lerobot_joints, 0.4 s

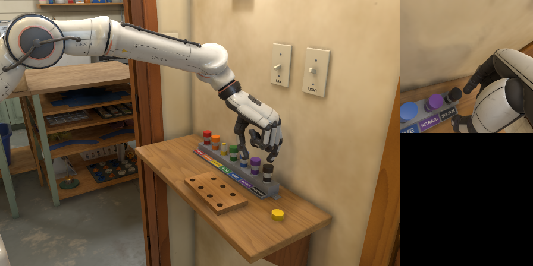R joints 10 43 63 -50 60 46, 819 -219 120, 0 0 -100, 56 -83 0, 29, tips 21 31 177, 22 102 178, 9 61 105, -14 58 93, -30 56 82. Torso joints 483. Camera 161 -786 528, 58 73 -37, 78 -62 -1
{"j1.pos": 10.1, "j2.pos": 43.5, "j3.pos": 63.3, "j4.pos": -50.1, "j5.pos": 59.6, "j6.pos": 46.4, "grip.pos": 21, "thumb_x.pos": 21.5, "thumb_y.pos": 31.4, "thumb_z.pos": 176.5, "index_x.pos": 21.9, "index_y.pos": 102.0, "index_z.pos": 177.8, "middle_x.pos": 8.7, "middle_y.pos": 61.5, "middle_z.pos": 104.9, "ring_x.pos": -13.8, "ring_y.pos": 57.6, "ring_z.pos": 92.8, "little_x.pos": -30.3, "little_y.pos": 56.1, "little_z.pos": 82.3, "t1.pos": 482.9}

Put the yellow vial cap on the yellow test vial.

{"j1.pos": 17.5, "j2.pos": 41.9, "j3.pos": 69.5, "j4.pos": -46.9, "j5.pos": 50.4, "j6.pos": 45.0, "grip.pos": 21, "thumb_x.pos": 21.6, "thumb_y.pos": 31.1, "thumb_z.pos": 176.5, "index_x.pos": 21.8, "index_y.pos": 100.6, "index_z.pos": 177.8, "middle_x.pos": 8.7, "middle_y.pos": 61.7, "middle_z.pos": 105.7, "ring_x.pos": -13.8, "ring_y.pos": 56.8, "ring_z.pos": 94.2, "little_x.pos": -29.6, "little_y.pos": 55.0, "little_z.pos": 84.4, "t1.pos": 482.9}
